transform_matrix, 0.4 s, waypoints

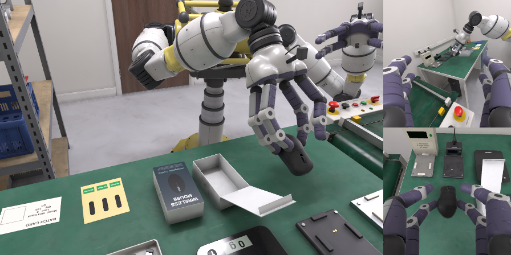R 1024 9 929, 63 23 -74, 35 -94 0, 78, tips 29 -52 234, 29 51 235, -29 42 238, -29 -43 239. L 617 381 1046, 81 -58 -7, -58 -78 -25, 202, tips 29 117 235, 29 -117 234, -29 -117 234, -29 117 234. Camera 1550 -310 1306, -84 9 -54, 9 100 3
right matrix: 0.697 0.350 0.626 1.024 0.263 -0.937 0.231 0.009 0.667 0.003 -0.745 0.929; gripper: 0.078; thumb: 0.029 -0.052 0.234; index: 0.029 0.051 0.235; middle: -0.029 0.042 0.238; ring: -0.029 -0.043 0.239
left matrix: -0.089 -0.579 0.811 0.617 -0.239 -0.778 -0.582 0.381 0.967 -0.245 -0.069 1.046; gripper: 0.202; thumb: 0.029 0.117 0.235; index: 0.029 -0.117 0.234; middle: -0.029 -0.117 0.234; ring: -0.029 0.117 0.234

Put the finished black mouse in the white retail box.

right matrix: 0.827 0.364 0.429 1.059 0.324 -0.931 0.165 -0.153 0.460 0.003 -0.888 0.948; index: 0.029 0.052 0.235; middle: -0.029 0.027 0.235; ring: -0.029 -0.027 0.235
left matrix: -0.088 -0.581 0.809 0.617 -0.238 -0.777 -0.583 0.381 0.967 -0.244 -0.070 1.045
